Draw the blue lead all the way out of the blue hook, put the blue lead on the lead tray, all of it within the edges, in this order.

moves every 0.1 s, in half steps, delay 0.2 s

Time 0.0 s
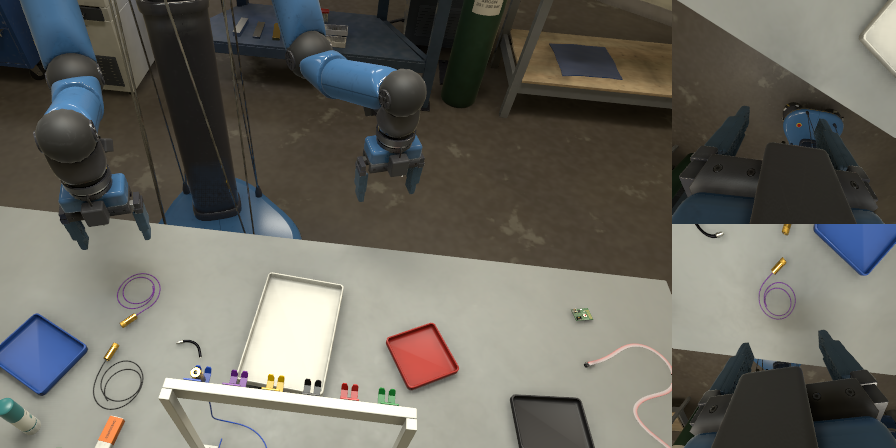C550 R408673383500600500403500477094e379639453 L529673415500600500403500477094e490638481

hold
B502500500
B506500500
B512500500
B518500500
B523500500
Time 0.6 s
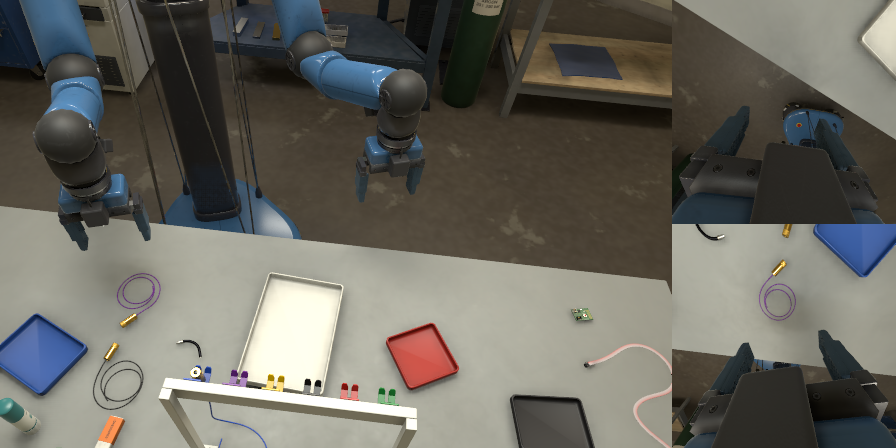C550 R408673382500600500403500477094e379639452 L530673414500600500403500477094e490638480

B526500500
B529500500
B531500500
B532500500
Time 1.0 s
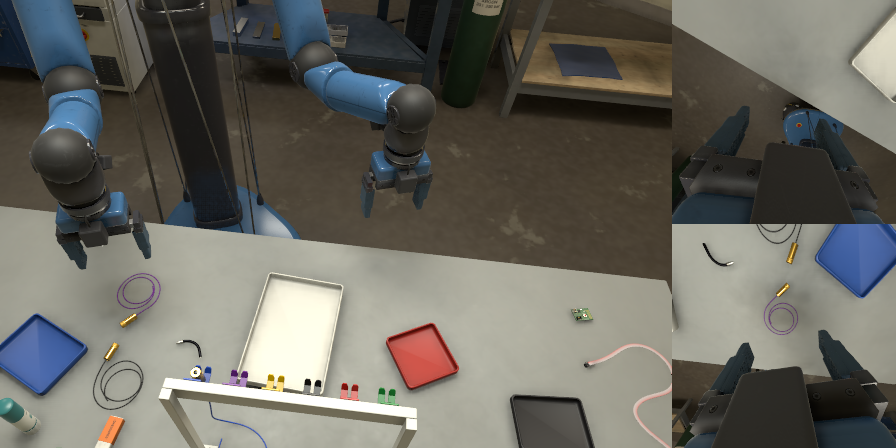C550 R410673371500600500403500477094e381639443 L532673403500600500403500477094e493638470

B530500500
R500500500 L500500500 B528500500
B525500499
B522500499
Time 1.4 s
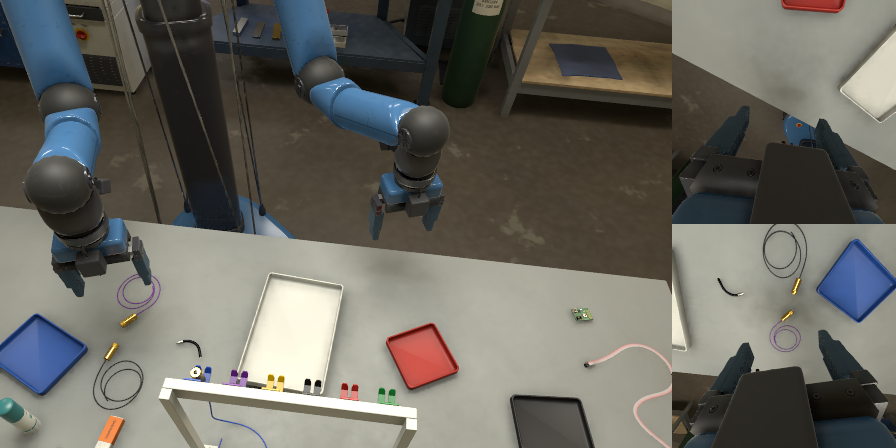C550 R414673358500600500403500477094e384639430 L535673390500600500403500477094e496638457

B516500500
B510500501
hold
hold
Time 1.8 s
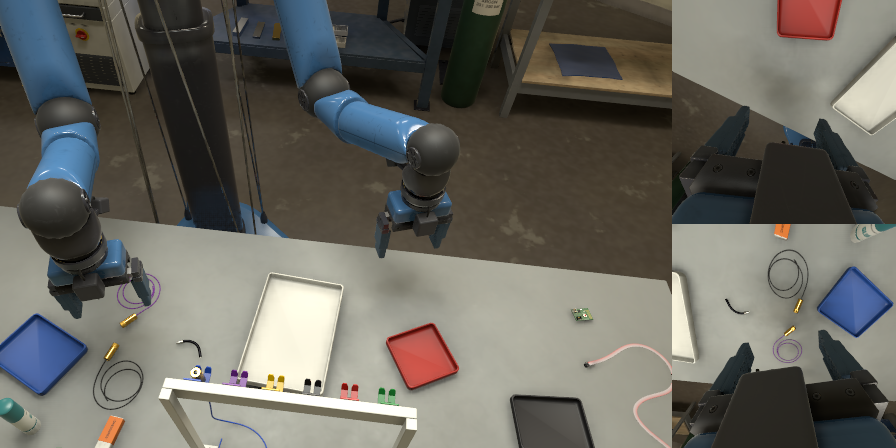C550 R416673349500600500403500477094e386639420 L537674381500600500403500477094e498638448

hold
hold
hold
hold
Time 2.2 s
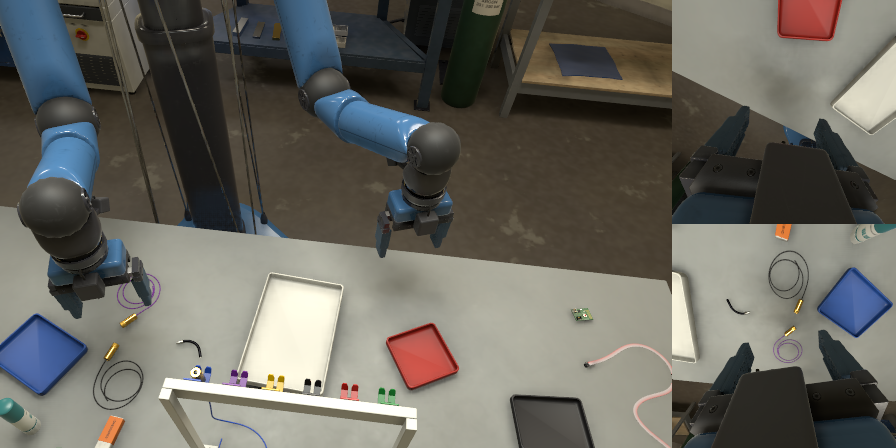C550 R416673350500600500403500477094e387639420 L537673382500600500403500477094e498638447

L490496492496500499494
L478486485490502501488
L463478477484504500500
L450470468477506498481
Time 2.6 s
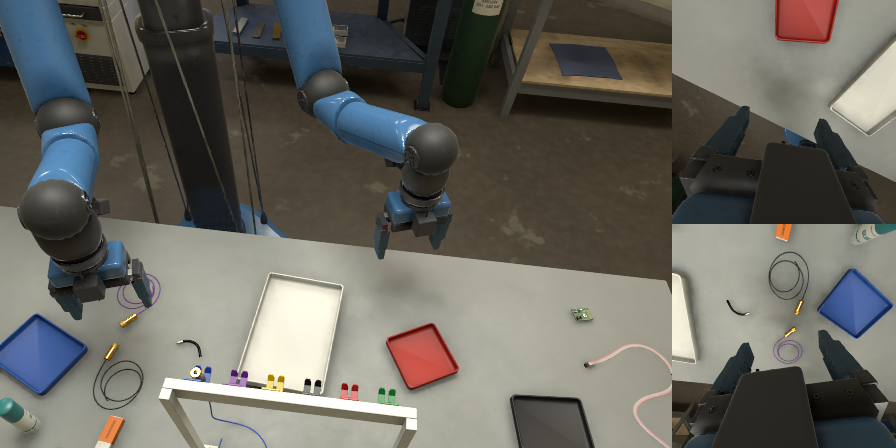C550 R416673349500600500403500477094e387639420 L536673380500600498403500477094e498639447

L439464458472506497500
L431460450468508498494
L426458447465508499500
L427458449465508499494
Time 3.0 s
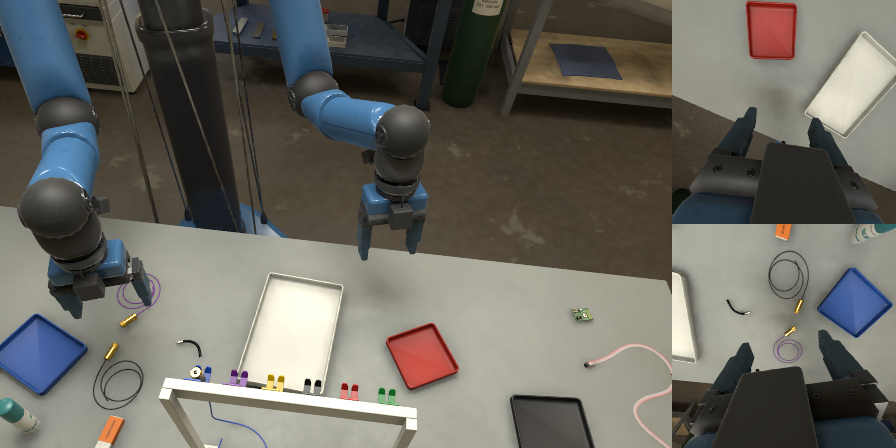C550 R416673349500600500403500477094e387639420 L525666372501598480402497482069e493641450

L427456451465508499500
L427456451465508499494
L427456451463508499500
L427454451463508499493
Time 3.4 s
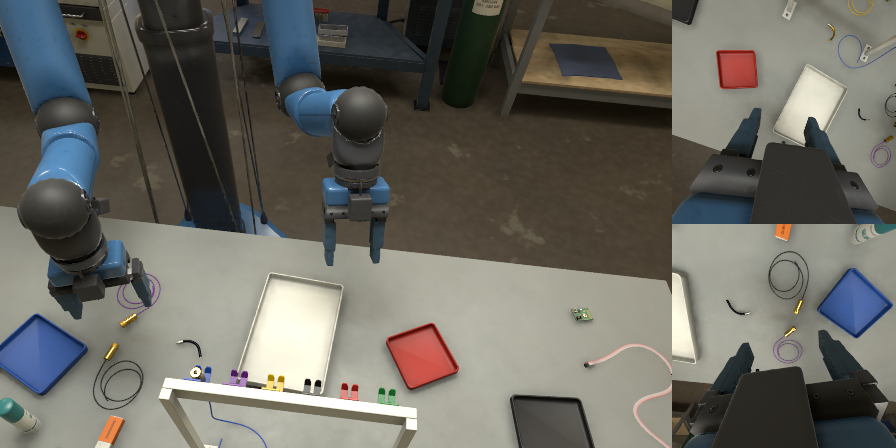C550 R416673349500600500403500477094e387639420 L508656361500589454401495489057e486644453

L427454451465508499500
L427454451464508497494
L427452451464508497500
L425452451465510499494
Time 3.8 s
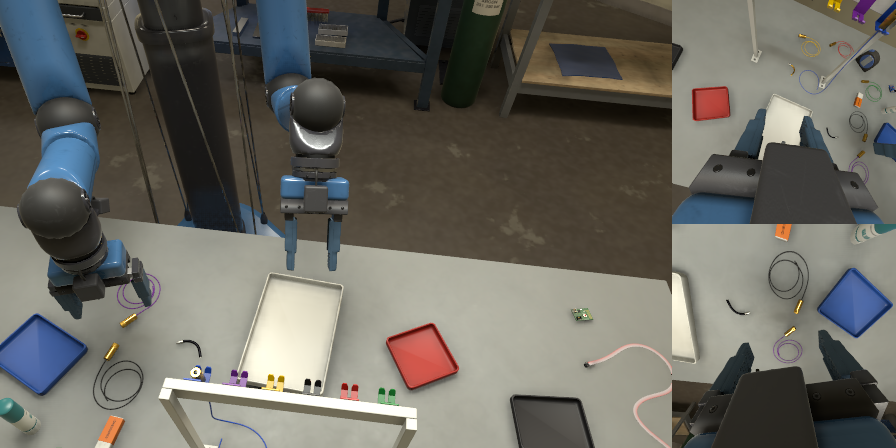C550 R416673349500600500403500477094e387639420 L492646350498574432400494496044e481646456

L423452452465510499500
L425452451463508499500
L429456442462508498500
L439462433467508498500
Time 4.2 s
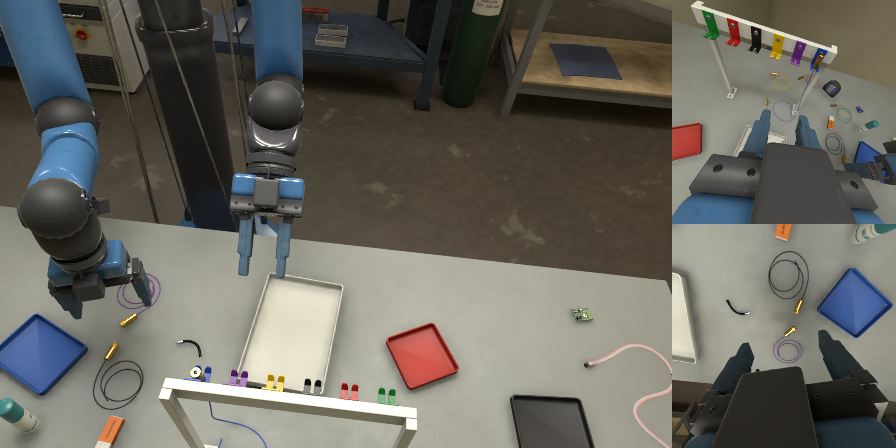C550 R416673349500600500403500477094e387639420 L476636339494553415400496504038e476646457

L460474428473506499500
L479486429477504498500
L492496446483504498500
L497498464490502501500
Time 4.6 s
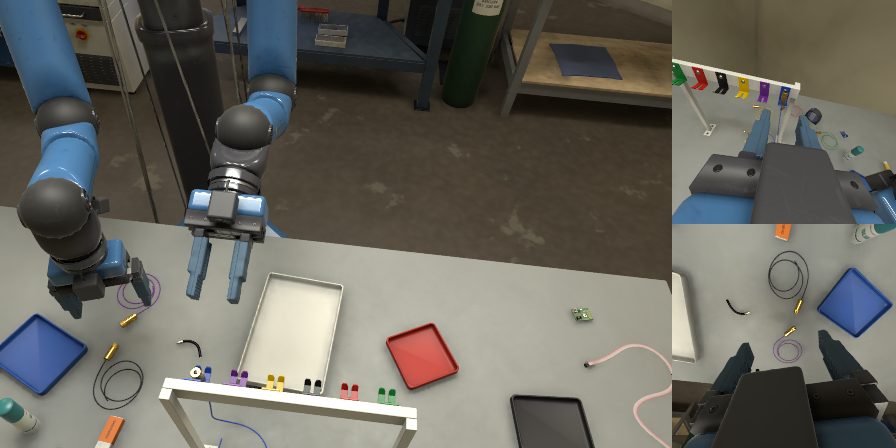C550 R416673349500600500403500477094e387639420 L464629324490532406400499510038e473645453

L502498483
L501498496
hold
hold
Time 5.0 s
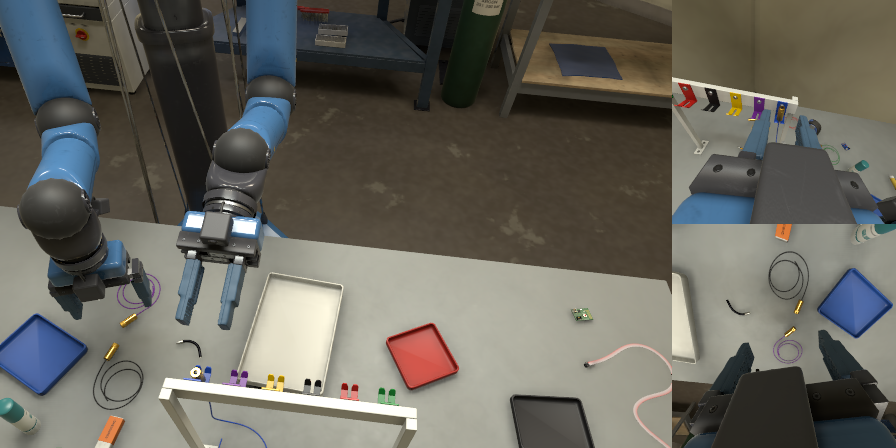C550 R416673349500600500403500477094e387639420 L463628317489526404401499511038e472643448

L499508490499502498500
L499514480499502498496
L500520469
L499522463500500500494
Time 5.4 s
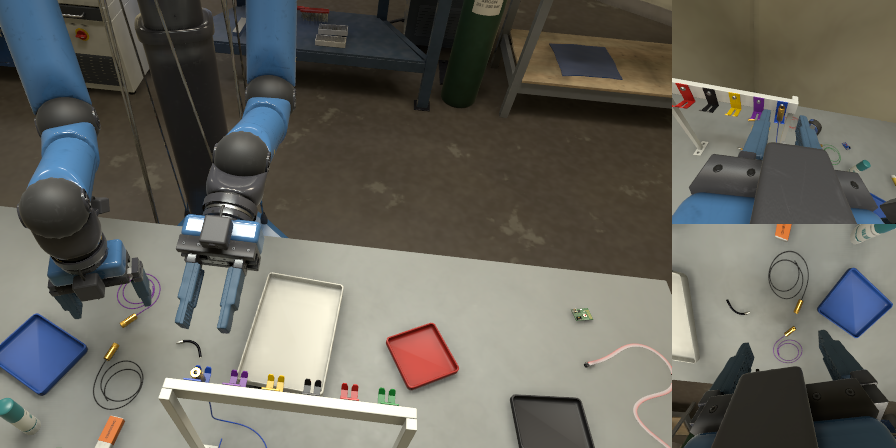C550 R416673349500600500403500477094e387639420 L463629316489526404401500512038e472642448

L497518464
L496510470
L496506476
L497502480
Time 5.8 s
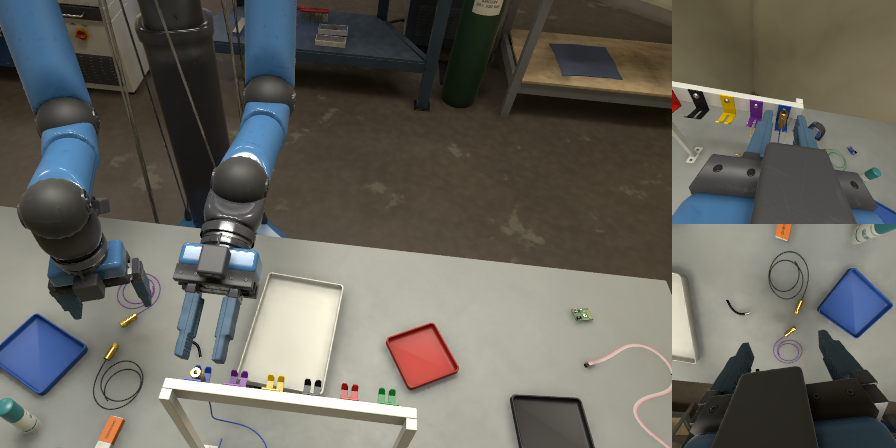C550 R416673349500600500403500477094e387639420 L463634308489526404401500512032e472640442

L499500488
L499500496500500500497
L500500500500500500497
hold
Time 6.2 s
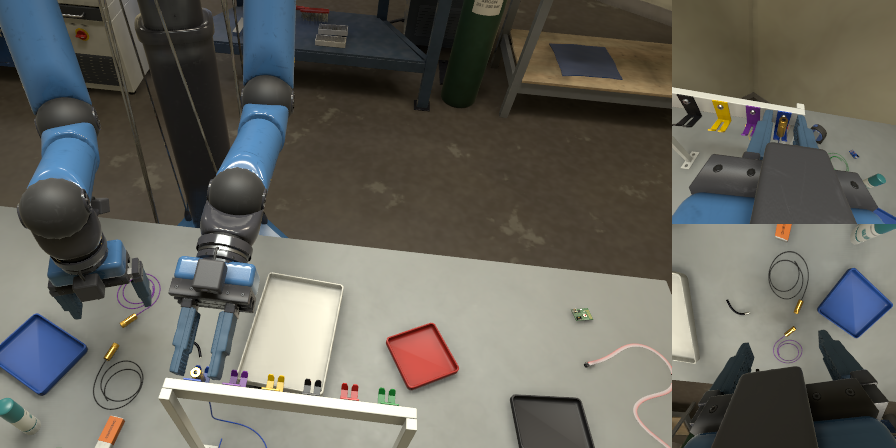C550 R416673349500600500403500477094e387639420 L462634304489526404401500512032e472637439

L501498502500500500469
hold
hold
L500500500
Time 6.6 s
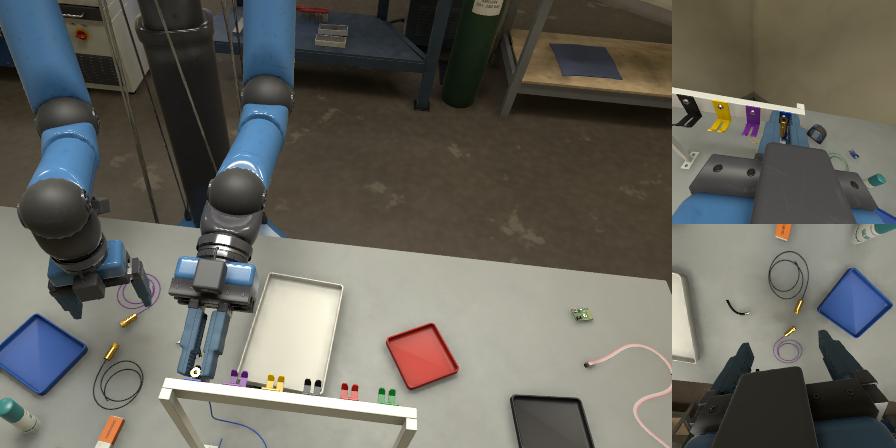C550 R416673349500600500403500477094e387639420 L462634305489526404401500512011e472637439

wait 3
L501488502
L500474506
L503460518
L504452530
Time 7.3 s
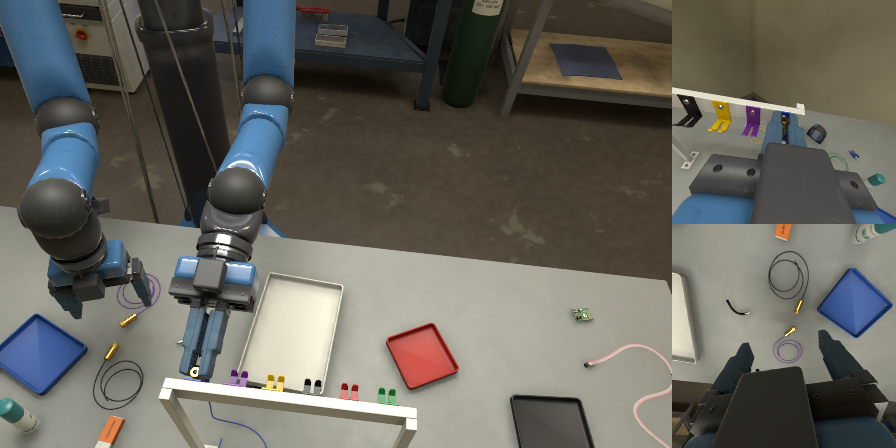C550 R416673349500600500403500477094e387639420 L462633305489526404401500512010e472637439

L505442542
L504430547
L504416538500502500500
L502404524500504500500
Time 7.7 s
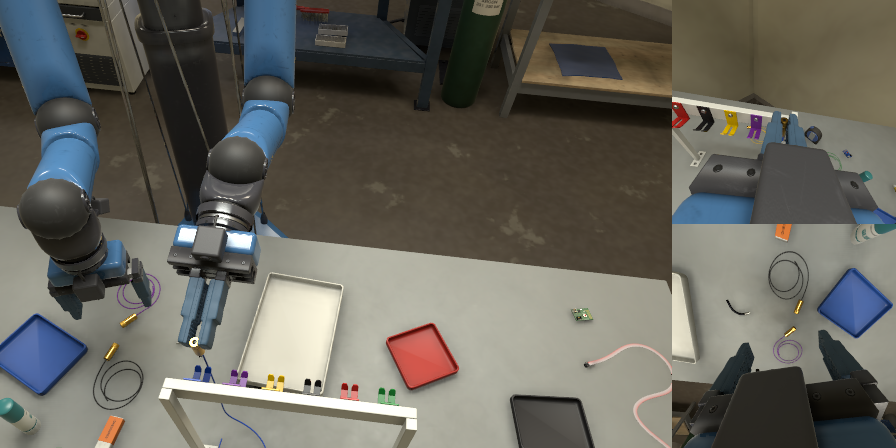C550 R416673349500600500403500477094e387639420 L463623311489526404401500512010e472639441

L500398515500506500500
L500396508500506500500
L503394510500506500500
L505394517500508500500
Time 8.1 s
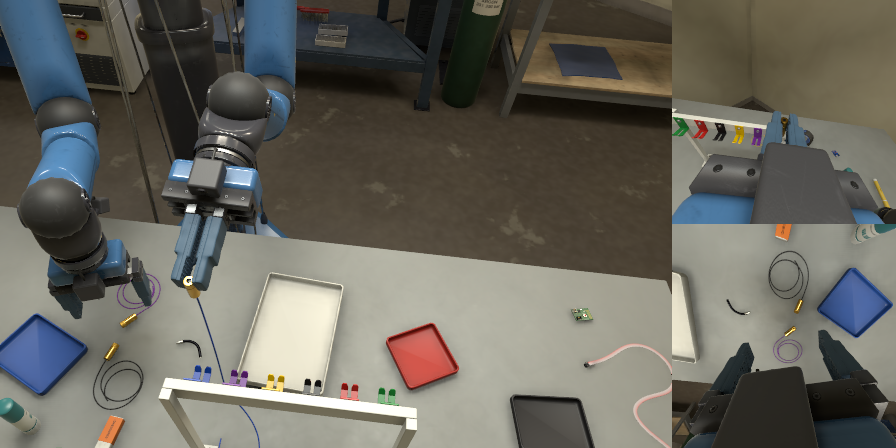C550 R416673349500600500403500477094e387639420 L463603317486526404401500515010e473636437

L512402532500508500500
L522414544500508500500
L531436554500508500500
L539458560500508500500
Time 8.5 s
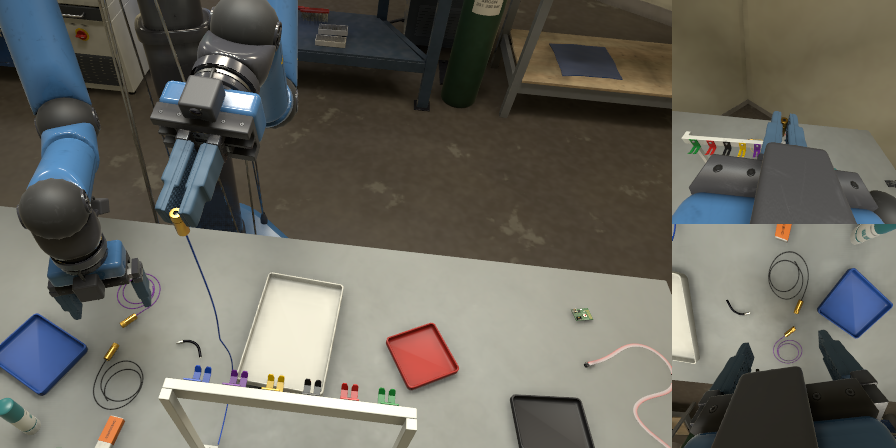C550 R416673349500600500403500477094e387639420 L465581321481526405402500520010e475628427

L541480562500508500500
L541494562500508500500
L539500562500508500500
L540502564500508500500
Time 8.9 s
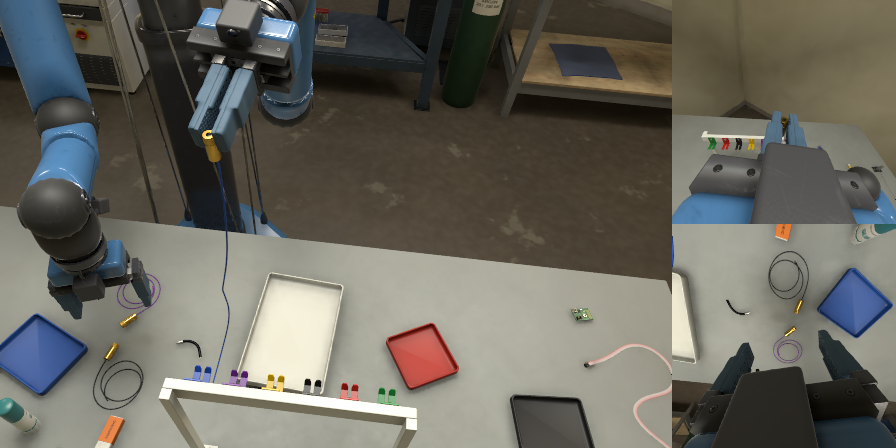C550 R416673349500600500403500477094e387639420 L473571334476526407403500525010e482626425

L541502562500508500500
L540502560500508500500
L534500551500508500500
L527500540500506500500
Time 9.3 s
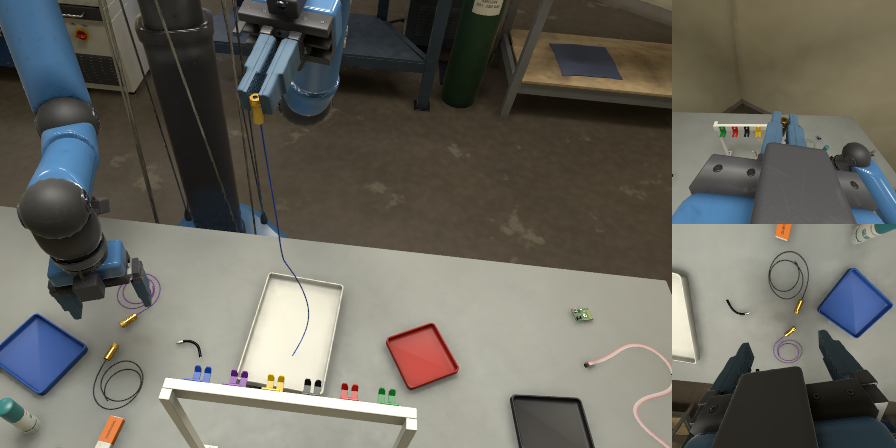C550 R416673349500600500403500477094e387639420 L481571348470526408405501531010e491630431

L517500526501506502500
L508502514
L501500504500502500500
hold
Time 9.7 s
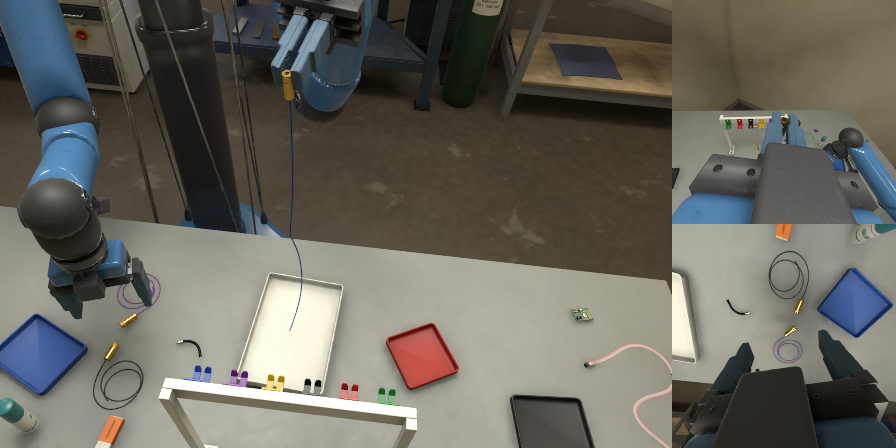C550 R416673349500600500403500477094e387639420 L488571357465525410407500536010e497631435

L500498500
hold
hold
hold
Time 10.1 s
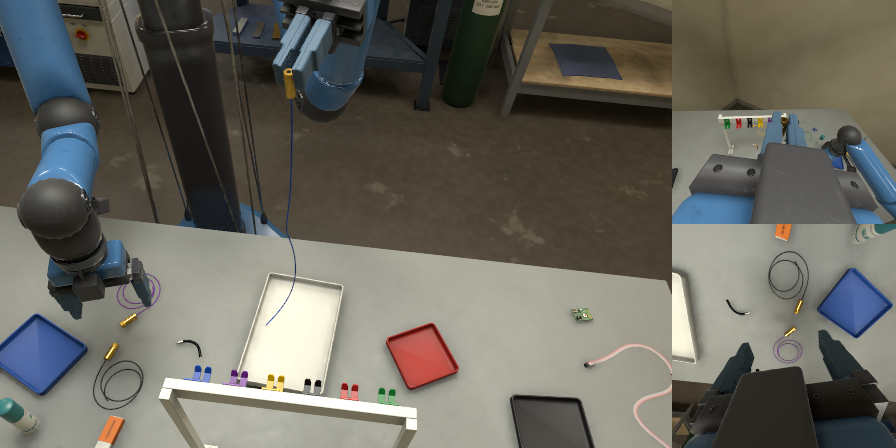C550 R416673349500600500403500477094e387639420 L488571357465526410407500537010e498631435

hold
hold
L501498502
hold
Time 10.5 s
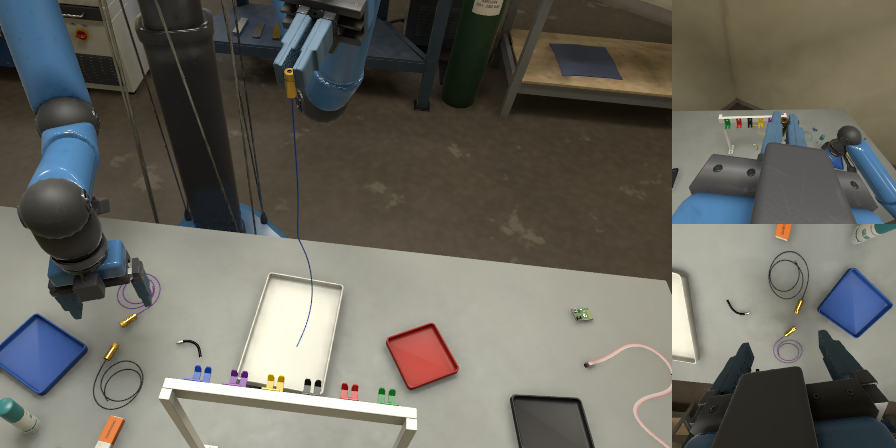C550 R416673349500600500403500477094e387639420 L488571357465525410407500537010e498631435

hold
hold
hold
hold
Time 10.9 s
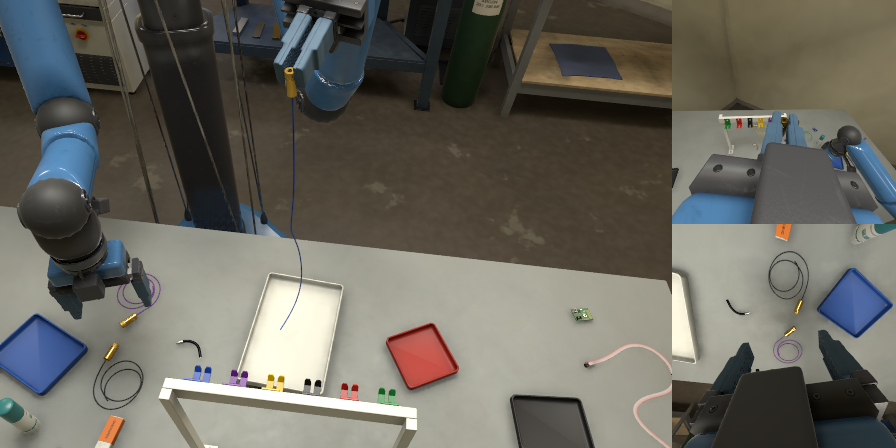C550 R416673349500600500403500477094e387639420 L488571358465526410407500537010e498631435

hold
hold
hold
hold
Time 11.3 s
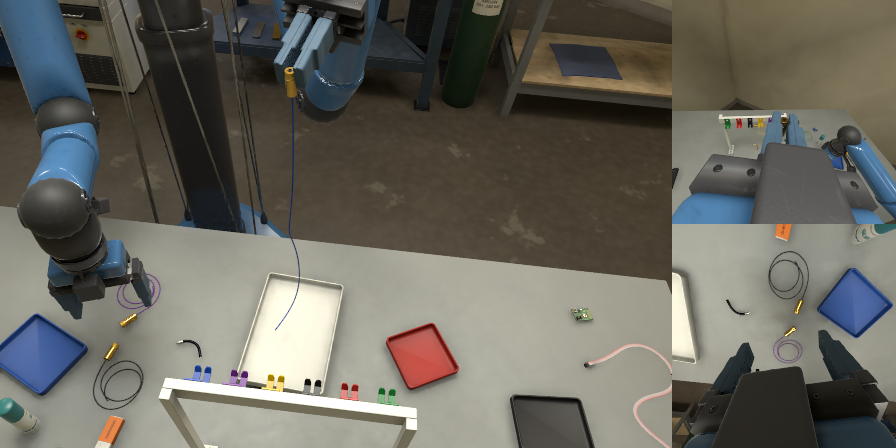C550 R416673349500600500403500477094e387639420 L488571358465525410407500537010e498631435

hold
hold
hold
hold
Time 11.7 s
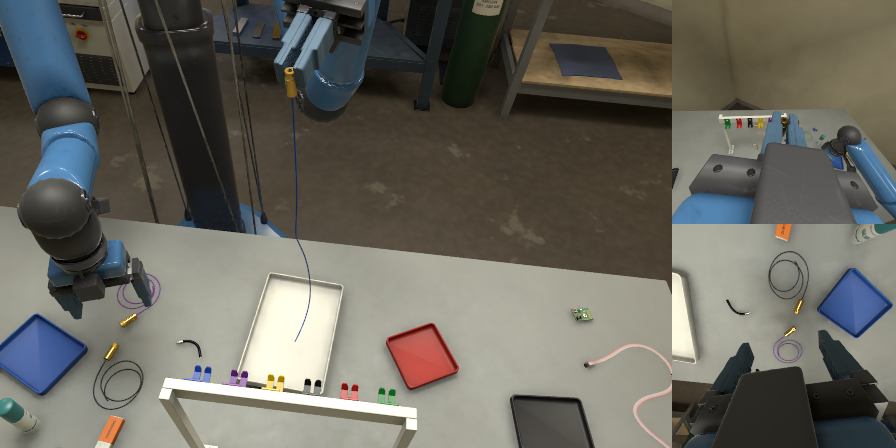C550 R416673349500600500403500477094e387639420 L488571358465525410407500537010e498631435

hold
hold
hold
hold
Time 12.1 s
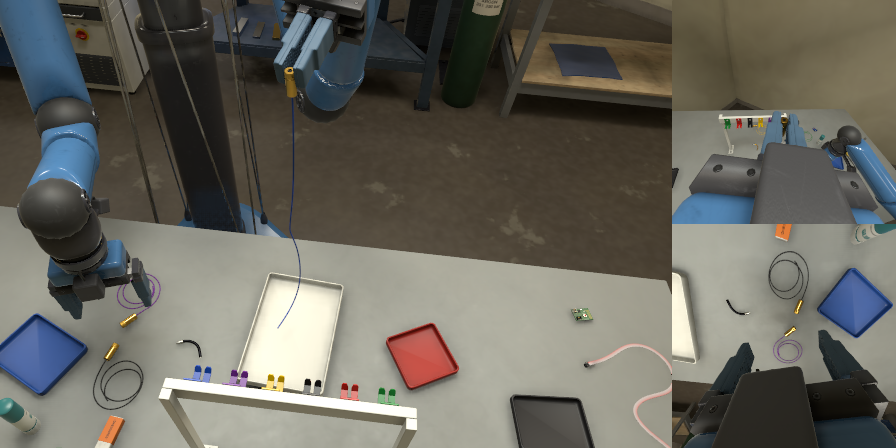C550 R416673349500600500403500477094e387639420 L488571358465526410407500537010e498631435

hold
hold
hold
hold
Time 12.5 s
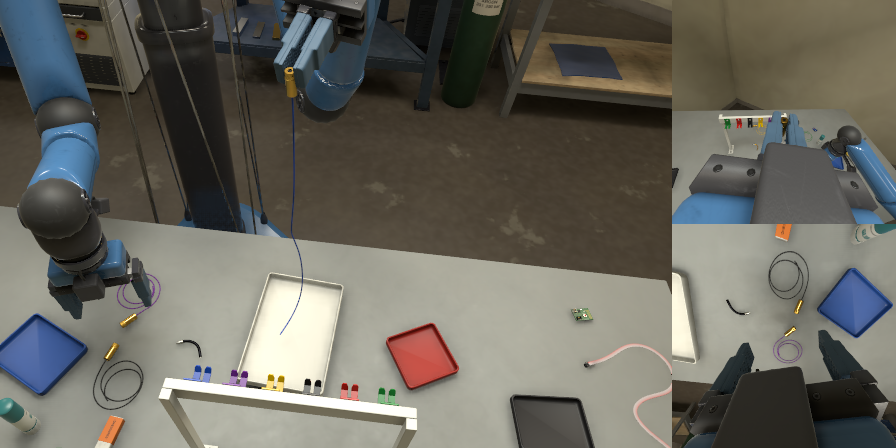C550 R416673349500600500403500477094e387639420 L488571358465526410407500537010e498631435

hold
hold
hold
hold
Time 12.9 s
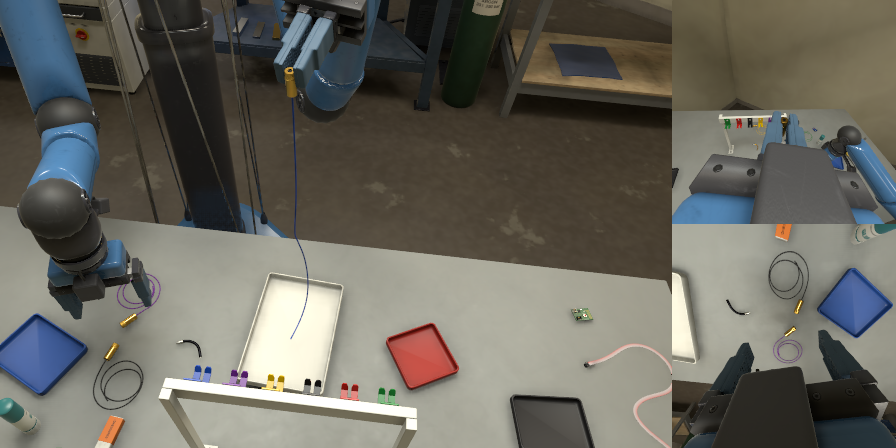C550 R416673349500600500403500477094e387639420 L488571358465526410407500537010e498631435

hold
L501512498
L505526495
L508542490502502499500
